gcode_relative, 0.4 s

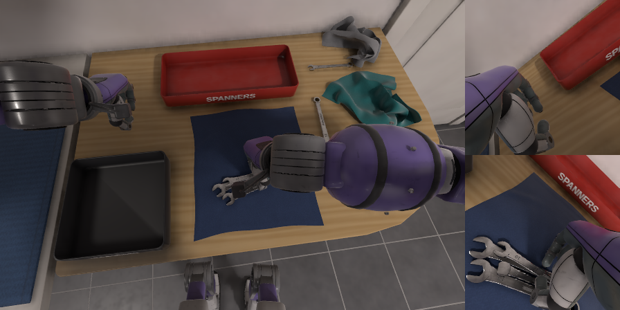R 326 -54 7, -20 -6 -98, 94 26 -21, 8, tips 18 31 106, 18 63 108, 6 44 74, -10 40 65. L 431 215 87, 0 0 -100, -100 -5 0, 6, tips 18 -32 107, 18 -62 108, 6 -44 74, -10 -40 66. Base. Head 0 66. Camera 159 0 496, 41 0 -91, 0 -100 0

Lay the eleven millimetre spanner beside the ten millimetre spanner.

T1 G91 G1 X3.3 Y-3.2 Z34.4 A0.5 B-1.1 C7.1 S10.5
T1 M100 (thumb) -1.1 -1.7 0.0
T1 M100 (index) -1.0 2.1 0.1
